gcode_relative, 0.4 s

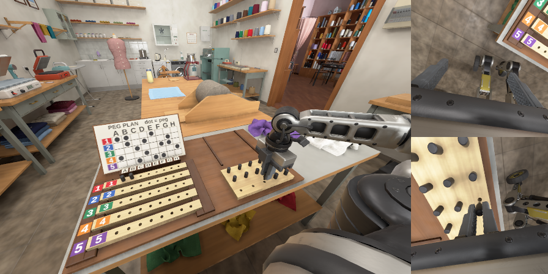R 255 -419 68, 0 0 -100, -97 26 0, 12. L 333 228 183, 0 0 -100, 0 -100 0, 110. Base. Head -36 33. Camera 112 -52 438, 68 -49 -55, -59 -81 0

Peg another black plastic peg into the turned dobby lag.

T1 G91 G1 X52.6 Y57.3 Z18.4 A0.0 B0.0 C0.0 S0.2
